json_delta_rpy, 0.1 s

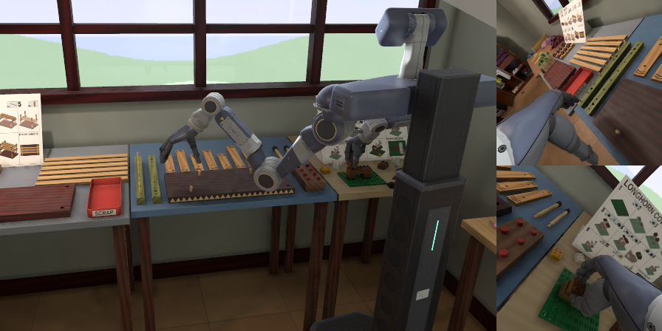R 399 -105 75, -1 1 -100, 98 -18 -1, 25, tips 15 27 124, 24 67 125, 6 68 125, -10 43 56, -22 42 51. L 433 580 167, 0 0 -100, -50 -87 0, 96, tips 15 12 123, 21 -106 124, 4 -106 125, -13 -107 122, -28 -104 102. Base. Camera -1062 970 804, 85 -36 -39, -38 -92 3

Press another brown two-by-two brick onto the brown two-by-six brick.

{"right": {"position": {"x": -0.1, "y": 0.0, "z": -1.0}, "grip": 0.11}}
